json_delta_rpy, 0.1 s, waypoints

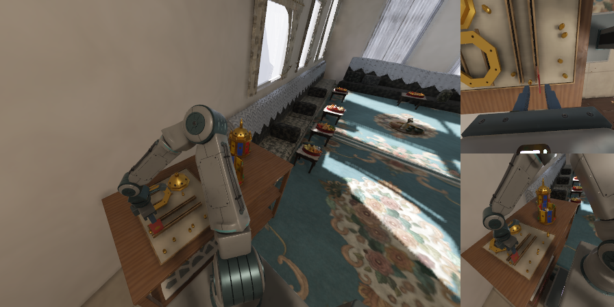R 481 126 153, 0 -1 -100, -100 0 0, 30. Base. Camera -13 122 795, 58 -54 -61, -68 -74 1

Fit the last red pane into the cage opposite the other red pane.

{"arm": {"position": {"x": -0.4, "y": 0.3, "z": -3.6}}}
